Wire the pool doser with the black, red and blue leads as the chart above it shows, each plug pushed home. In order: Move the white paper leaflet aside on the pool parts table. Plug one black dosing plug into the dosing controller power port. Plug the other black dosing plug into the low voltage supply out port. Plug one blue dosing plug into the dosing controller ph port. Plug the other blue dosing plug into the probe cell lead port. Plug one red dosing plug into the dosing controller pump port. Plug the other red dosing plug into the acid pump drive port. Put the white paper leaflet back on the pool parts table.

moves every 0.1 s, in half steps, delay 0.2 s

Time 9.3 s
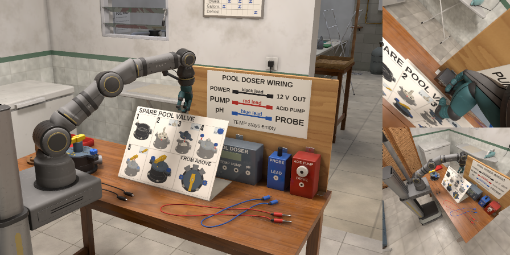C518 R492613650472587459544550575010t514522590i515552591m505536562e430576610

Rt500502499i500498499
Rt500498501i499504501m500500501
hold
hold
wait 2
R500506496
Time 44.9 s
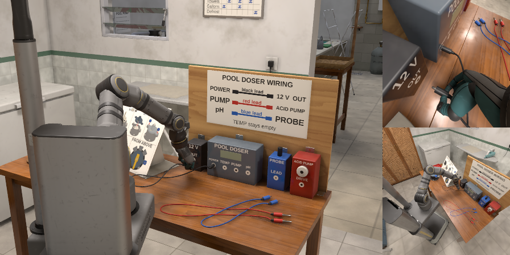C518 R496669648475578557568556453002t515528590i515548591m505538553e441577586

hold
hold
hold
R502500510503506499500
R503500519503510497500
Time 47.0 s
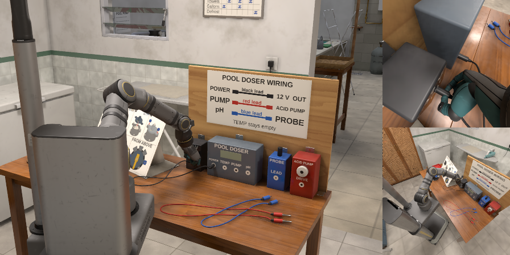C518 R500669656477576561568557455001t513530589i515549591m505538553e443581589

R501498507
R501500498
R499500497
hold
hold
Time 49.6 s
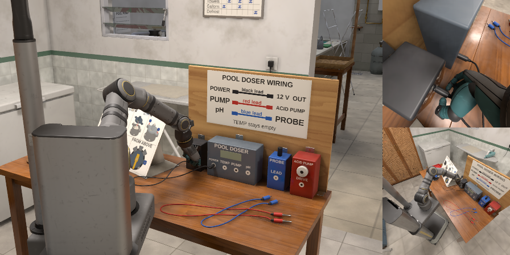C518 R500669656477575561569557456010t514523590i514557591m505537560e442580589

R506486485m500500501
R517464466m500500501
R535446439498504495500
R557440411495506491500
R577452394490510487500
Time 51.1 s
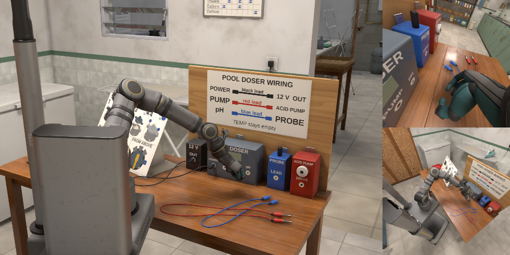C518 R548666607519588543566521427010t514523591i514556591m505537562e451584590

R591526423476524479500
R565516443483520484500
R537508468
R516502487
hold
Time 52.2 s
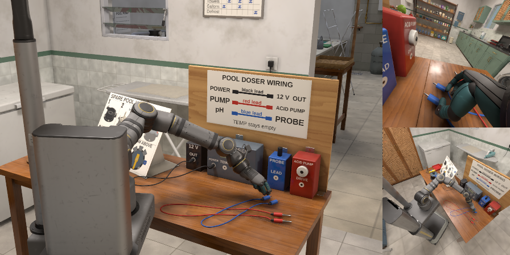C518 R567672592538589524554500416010t514523591i514556591m505537562e460604595

R506532507
R504524502
hold
hold
hold
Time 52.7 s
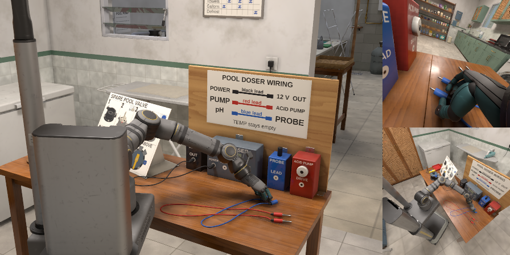C518 R568679593538589523552500415010t514523591i514556591m505537562e462609596

hold
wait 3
R499498502
hold
hold
hold
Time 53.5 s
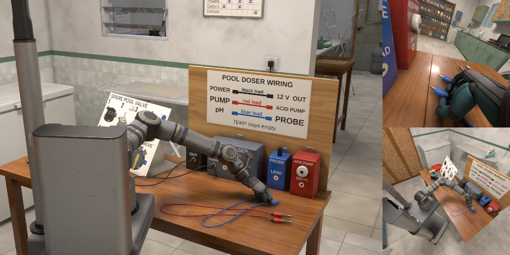C518 R568680593538589523552500415010t514523591i514556591m505537562e462609596

hold
hold
R501500498t500505500i500495500
R499502497
hold
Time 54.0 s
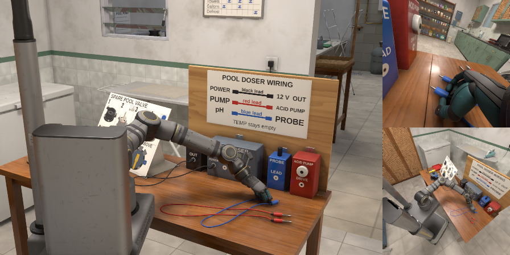C518 R568679593538589523552500415009t514524591i514555591m505537562e462609596

R501502498i500495500
Rt500497500i500499500
Rt501505496i502493496m500500499
R500500500t502515492i503485491m500500497
R500498500t503520488i504481487
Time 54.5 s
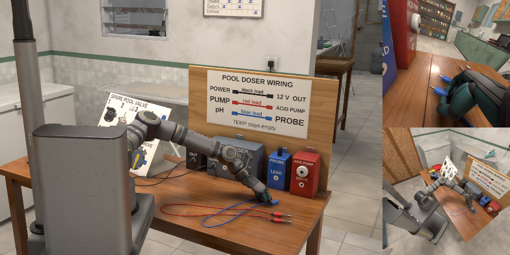C518 R568680593538589523552500415005t514526590i515550591m505537562e462609596

R500490500m500500497
R500480500t503520489m500500497
R499466502500498500500
R497452503501494503500i504482488m500500497
R488444508507482509500t503519488
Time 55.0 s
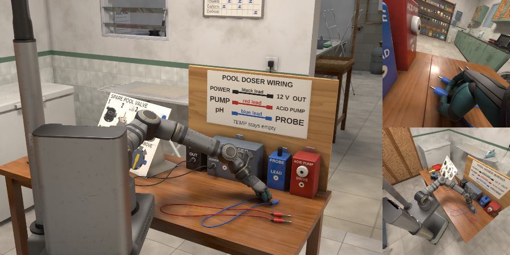C518 R568677593538589523552500415002t515528590i516549591m505537557e462608596

R475446513510470517500
R453462528514460523500i504482487m500500498
R437480547515454526500
R431494571516452524500
R435502588515452521500m500501498
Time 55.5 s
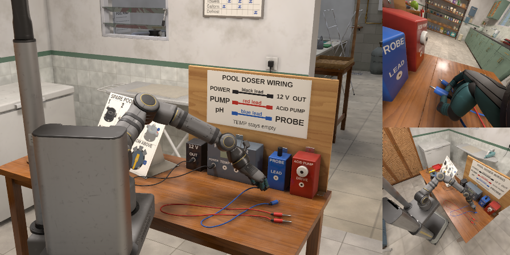C518 R561668597522591536568512428001t515529590i515549591m506537554e461588590

R451504590515458517500
R468506582512466512500
R486502555510480506500
R494500530506490502500
hold
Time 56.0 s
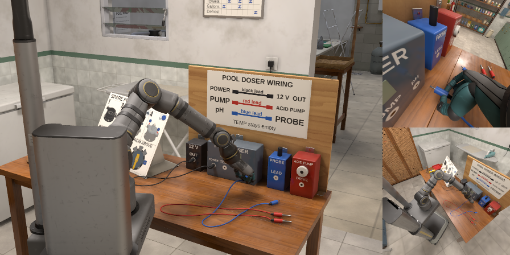C518 R551669614500588547583526451002t515529590i515549591m505538553e464579584

hold
hold
hold
R504500506503504499500
R507500514504506500500
R510500517503506499500
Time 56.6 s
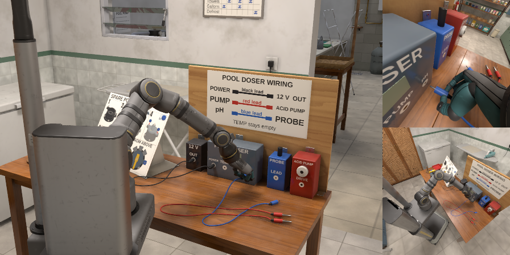C518 R550669616499588548583527452002t515529590i515549591m505538553e465579584

R508500516
R507500514
R506500511
hold
hold
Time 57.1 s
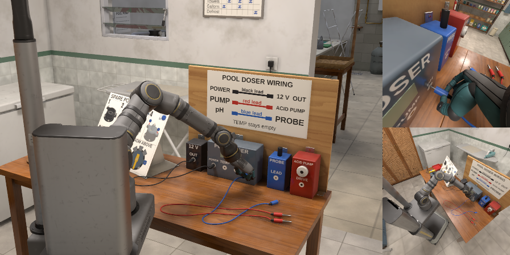C518 R552669619501587549582527450002t515529590i515549591m505538553e465582586

hold
R505498509
R507498514
R507498518
R507498520
R506498522
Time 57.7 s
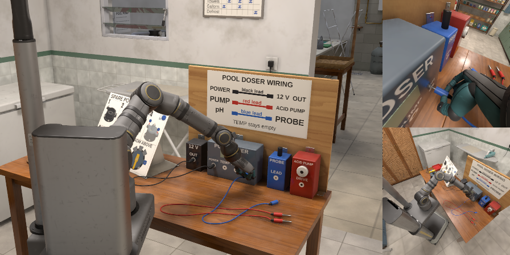C518 R553669620501587549582527450002t514529590i515549591m505538553e465583586

R505498524
R504498526
R504496528
hold
hold
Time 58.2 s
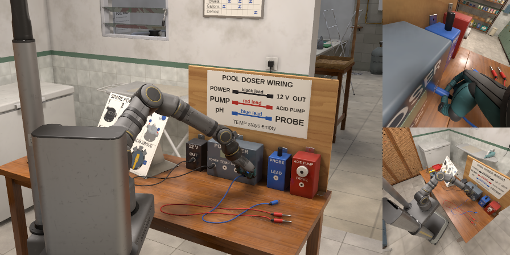C518 R554669622501587549582527449002t513529589i515549591m505538553e465585587

R502498510
R503500503
R502500501
hold
hold
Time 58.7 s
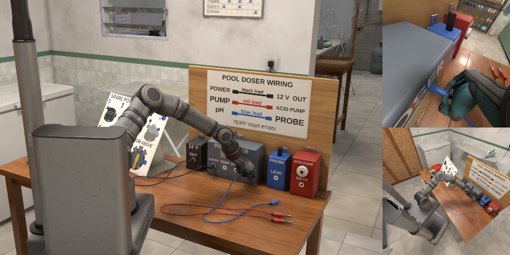C518 R554669622501587549582527450001t513529589i515549591m505538553e465585587

hold
R500500500
R499500497
R497500497
hold
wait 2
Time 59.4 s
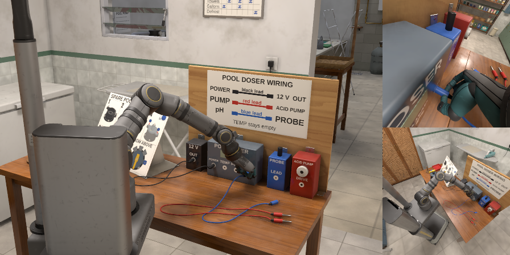C518 R553669622501587549582527450002t514529590i516549591m505538553e465584587

Rt501510495i502490495
Rt499500500i500499500
Rt500499500i500501500
Rt500498500i499501500
Rt500498499i499502499
Rt500497499i499502499
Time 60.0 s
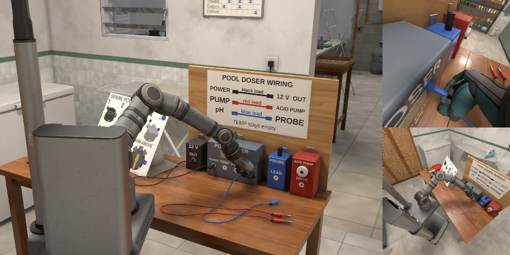C518 R553669621501587549582527450005t515527590i516551592m505538553e465584587

Rt500495501i499505499m500499504
Rt500497501m500498506
Rm500499507
Rm500500505
R501498498m500500504
R501496498
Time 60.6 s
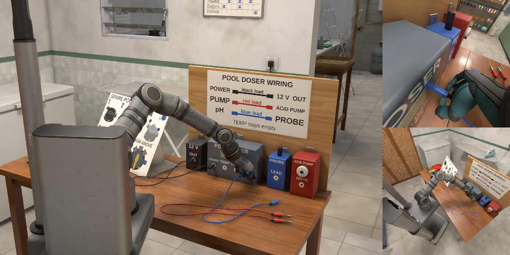C518 R553669621501587549582527450010t514523590i515556591m505536559e465584587

R502484490
R502462475500502500500
R510444450497510497500
R524440421492524494500
R540462400485538489500
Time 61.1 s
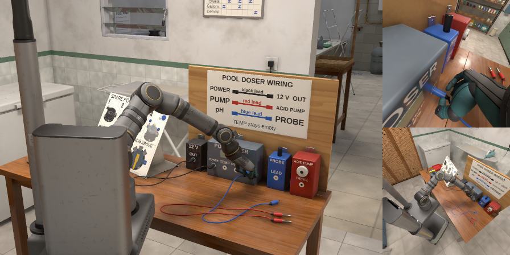C518 R554666619502587549582527450010t515523590i514556591m505536562e464580585

R553498390479550483500
R557532390479550478500e494590550
R559552395478546475500
R555556401481538477500
R547550414484530480500
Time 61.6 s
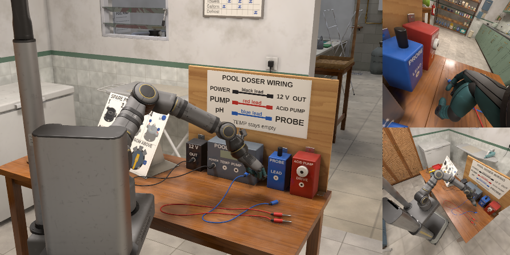C518 R563663597523591536566513426010t515523590i514556591m505536562e462590591

R533538432491522485500
R519520460
R507508483
hold
hold
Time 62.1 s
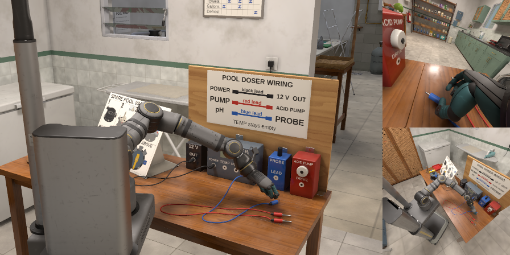C518 R572671582538590523552500415010t515523590i514556591m505536562e465602594

hold
R505514504498502499500
R510530508
R511540509
R511538509500502500500
R506532507
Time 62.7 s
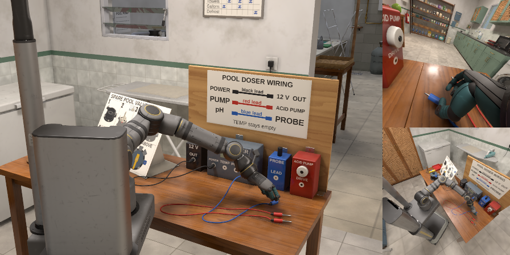C518 R573674583539590522551499414010t515523590i514556591m505536562e466606594

R503522503
R501512503
R500506500
hold
hold
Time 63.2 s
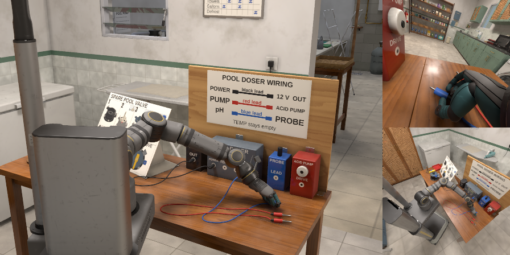C518 R574680584539590522551499414010t515523590i514556591m505536562e467610594

hold
hold
hold
hold
hold
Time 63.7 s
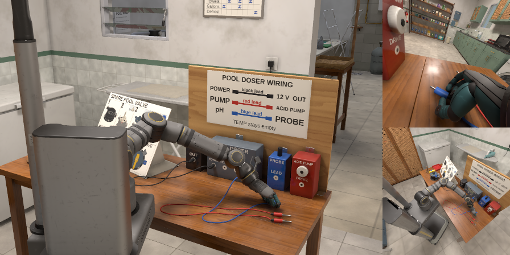C518 R574680584539590522551499414010t515523590i514556591m505536562e467610594

Rt500505500i500496501
R501498498
Ri500496500
Ri501495500
R500500500i501495500
Rt500497500i500499500
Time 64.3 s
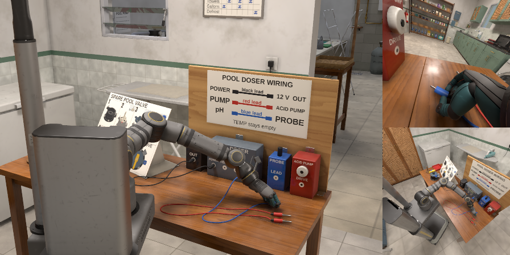C518 R574680584539589522551499414004t515527591i515552592m506536562e467610594

Rt501505496i501493495m500500499
Rt502514492i503487491m500500498
Rt503520488i504483488m500500497
Rt502518490i503485490m500500497
Rt503519490i504483490m500500497
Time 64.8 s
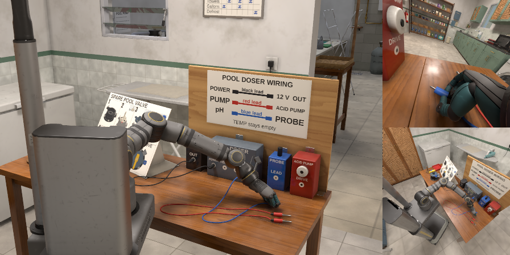C518 R574680584539590522551499414002t515528589i515549590m506536560e467610594

Rm500500497
hold
Rt502518489i504482488m500500497
hold
R500498500
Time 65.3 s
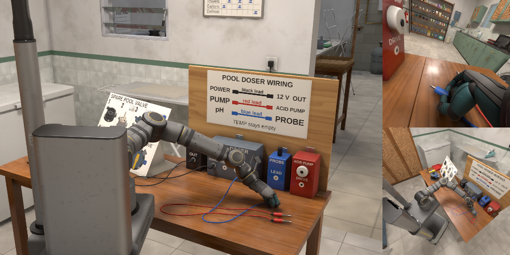C518 R574680584539590522551499414001t515529590i515549591m506536556e467610594

R500492500m500501498
R500486500
R500470500500498500500
R499452502501494503500
R502446510503480508500
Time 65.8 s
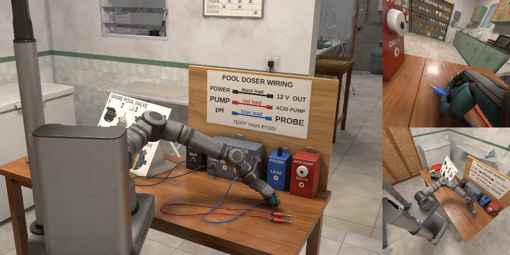C518 R574678584539590522551499414001t515529590i515549591m506537553e467608594

R506452518507462514500
R510468539511448520500
R513482566515440521500
R514490586516442520500
R514494595515448515500
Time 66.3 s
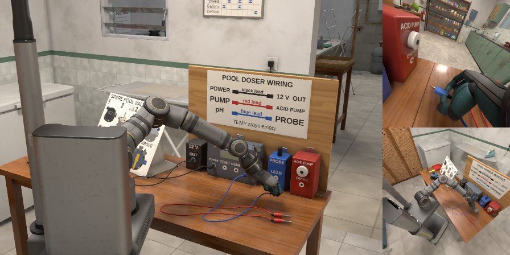C518 R574670589522591534571509430001t515529590i515549591m506537553e473592587

R509494577512462512500
R504496547
hold
hold
hold
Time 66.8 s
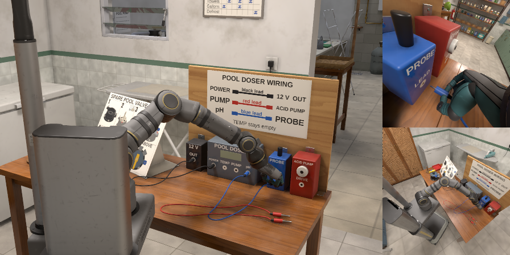C518 R576669603505589544585519451001t515529590i515549591m506537553e481588580

R501500503502500501500
R504500510
R506502518
R507502520
R507500520501500498500
R506500516
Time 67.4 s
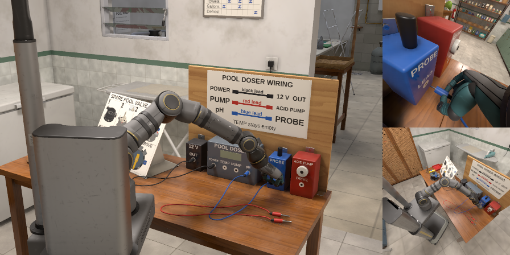C518 R576669605505589545585520451001t515529590i515549591m506537553e481590580

R506500511
hold
R502498505
hold
hold
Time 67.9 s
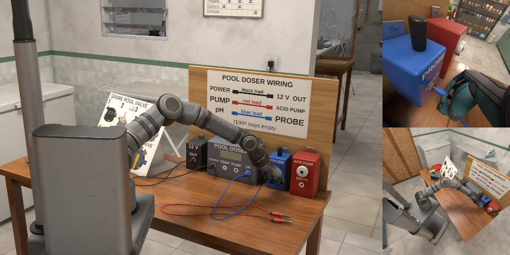C518 R577669607505589546585520451001t515529590i515549591m506537553e482591581

R505498509
R507498514
R507496518
R507498520
R505496524
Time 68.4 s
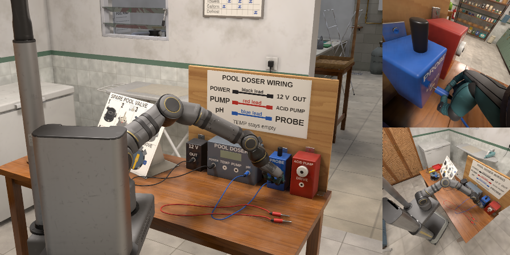C518 R578669608505589546585520451001t514529590i515549591m506537553e482592581

R504498526
R504498528
R504498528
R501498522
hold
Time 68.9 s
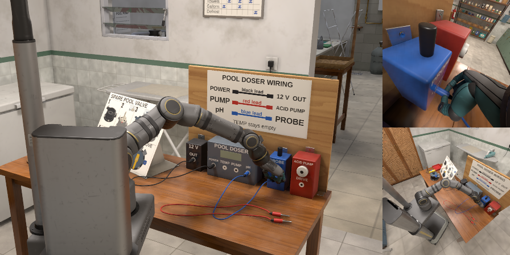C518 R579669610506589545584520450001t513529589i515549592m506537553e482594582

R502500512
R501500503
hold
R501500503
hold
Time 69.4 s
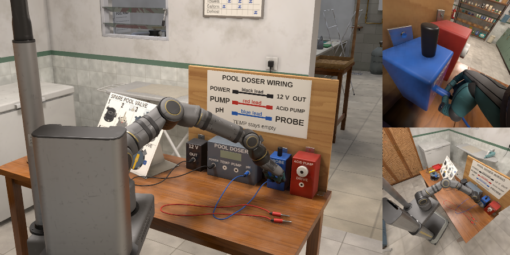C518 R579669610506589546585520451001t513530589i515550592m506537553e482594581

hold
R499500502
R498500499
R497500497
hold
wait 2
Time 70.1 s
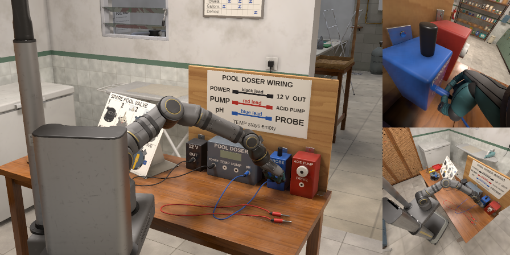C518 R579669610506589546585520451001t514529590i515549592m506537553e482593581

Rt502514492i503485491
Rt501505498i501494498
Rt500499500i500501500
Rt500499500
Rt500498500i500502500
Rt500498500i500502500
Rt499495501i499505499m500500501
Rt500494501i499505499m500499505
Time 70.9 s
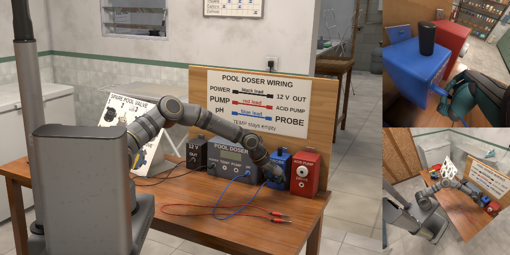C518 R579669610505589546585520451005t514527590i515552592m506537553e482593581

Rt500497500i499503499m500500505
Ri500501500m500500505
Rm500500505
R500496500
R499492497m500500503
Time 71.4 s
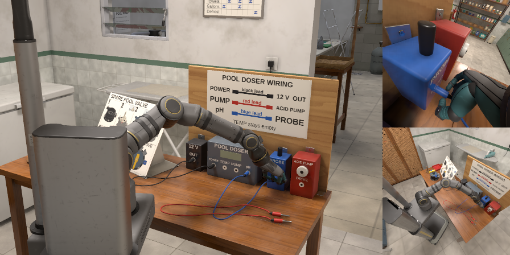C518 R579669610505589546585520451011t514523590i514556591m506537558e482593581

R498470484500504500500
R497450466500510500500
R495442444497528501500
R492452425496544500500
R487476418493558501500
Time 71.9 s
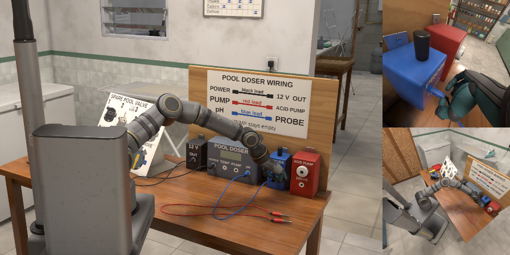C518 R578664606507589546583520448011t514523590i515556591m506537562e480589581

R480500418492564499500
R477518421488566497500
R476528423485566494500
R477532425483566493500
R478532428482566490500
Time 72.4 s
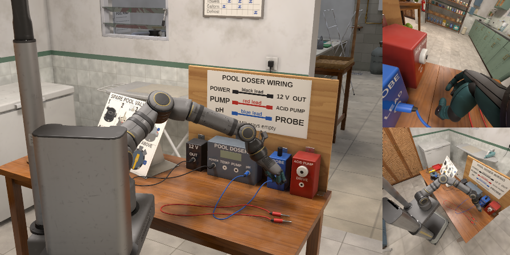C518 R576662589524591534555516418011t514523590i515556591m506537562e473593588

R479530431483566489500
R480530435485566489500e500584515
R482526440486564492500
R484524445489560495500
R487518453490554498500
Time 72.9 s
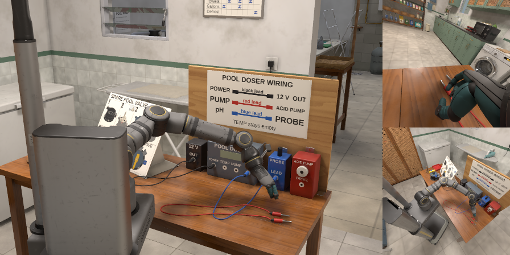C518 R572668574541591509512504401011t514523590i515556591m506537562e471609592

R488512460494546500500
R493506475496530500500
hold
hold
hold
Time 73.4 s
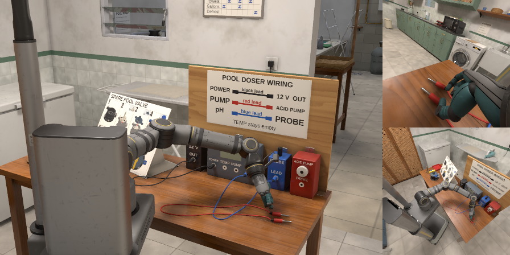C518 R569671565542590490479499402011t514523590i515556591m506537562e476615590

hold
R506514502502508501500
R512528503502514501500
R512540503501518503500
R510540502499516502500
R506532502500510500500
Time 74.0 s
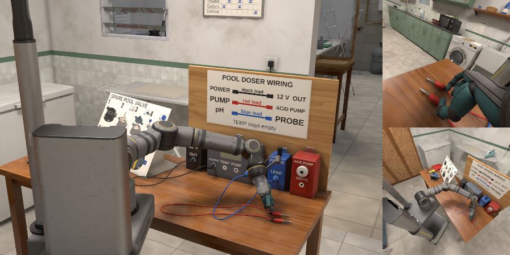C518 R570674565541590488473499404011t514523590i515556591m506537562e481618587

R504524502
hold
R500506500
hold
hold
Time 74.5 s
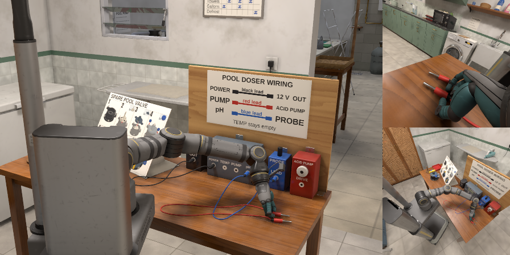C518 R572680565540591485467499405011t514523590i515556591m506537562e484621584

hold
Rt500505500i500495500
R500500500
Rt501504500
Ri501495500
Rt501500500i500495500
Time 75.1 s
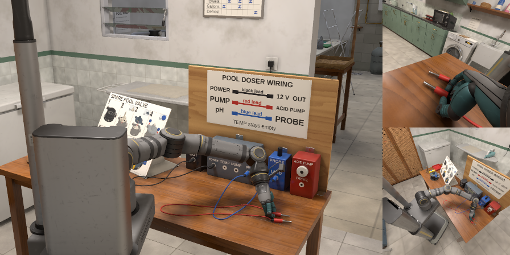C518 R571680565540591485468499405005t514527590i515552592m506537562e484621584

Rt500500499i501497499
Rt501509495i502491494m500500498
Rt502517490i504485489m500500497
Rt502519489i503484488
R500500500t502519489i503483489m500500497
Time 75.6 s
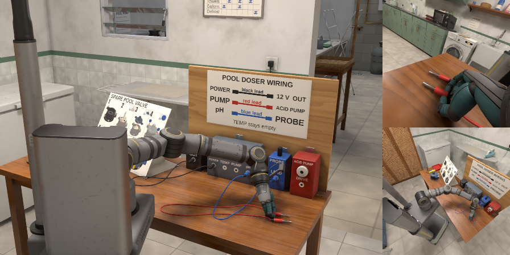C518 R572680565540591485468499405002t515528589i516548590m506537560e484621584

Rm500500497
Ri503483489
Rm500500497
R500498500
R500494500
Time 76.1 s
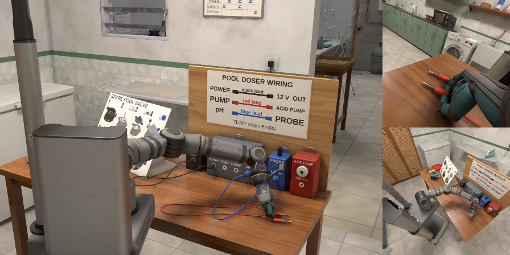C518 R572680565540591485468499405001t514529589i516548591m506537556e484621584

R500486500m500500498
R499470502500498500500
R496450505501492503500
R489434515502478505500m500501499
R475428533505458509500
